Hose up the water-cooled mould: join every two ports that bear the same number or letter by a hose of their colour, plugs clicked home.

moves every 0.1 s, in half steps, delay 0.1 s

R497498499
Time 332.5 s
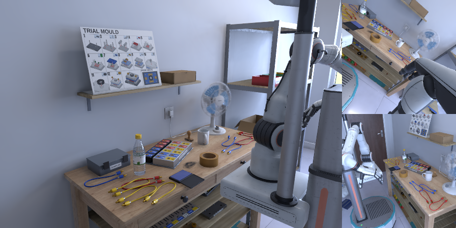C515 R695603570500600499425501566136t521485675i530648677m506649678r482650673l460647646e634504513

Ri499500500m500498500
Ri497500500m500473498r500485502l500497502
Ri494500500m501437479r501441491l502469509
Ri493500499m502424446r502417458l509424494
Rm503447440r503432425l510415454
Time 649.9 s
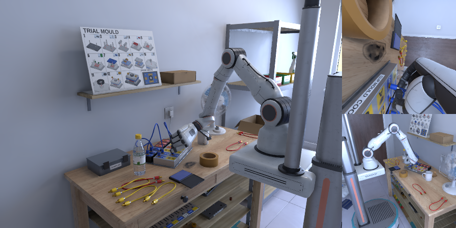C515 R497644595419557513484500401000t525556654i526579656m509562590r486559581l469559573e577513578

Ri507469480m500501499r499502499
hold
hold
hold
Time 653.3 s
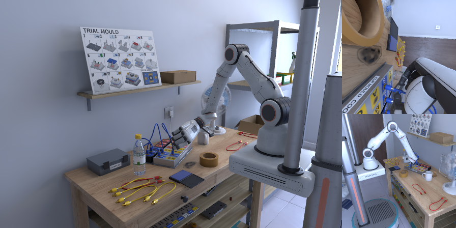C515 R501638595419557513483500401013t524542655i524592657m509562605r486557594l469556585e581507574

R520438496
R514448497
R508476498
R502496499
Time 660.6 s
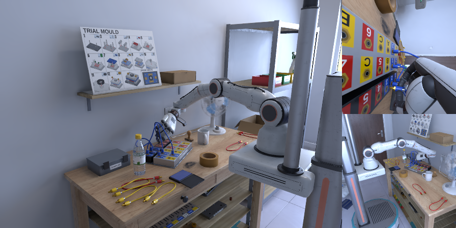C515 R474641621427565480522495403000t522552653i526580656m509564589r486561580l469559572e564552589

R478508485503498505500
R486506492
R496502497501500502500
R502500499
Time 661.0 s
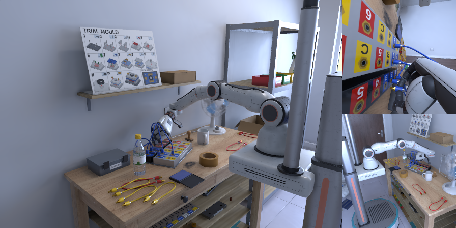C515 R468642618425563480524497403000t522552653i526580656m509564589r486561580l469559572e562555587

hold
hold
R504502498495500498500
R504508495490502499500
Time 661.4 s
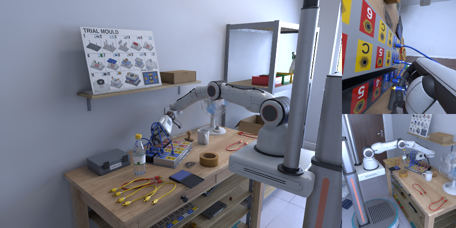C515 R469642618425562479524496403000t522552653i526580656m509564589r486561580l469559572e562556588

R505510497490502499500
R504506498492500498500
R502508499495500498500
R502510499
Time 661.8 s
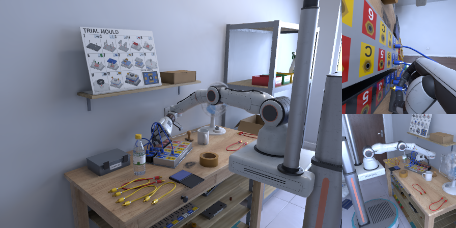C515 R469644618426562476523490403000t522552653i526580656m509564589r486561580l469559572e562561588

R502510499
R504510500
R508510502
R512510505
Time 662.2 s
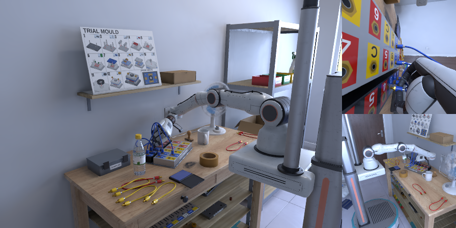C515 R469647618425562476523489403000t522552653i526581656m509564589r486561580l469559572e562565589

hold
hold
R505504502
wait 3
R506506503
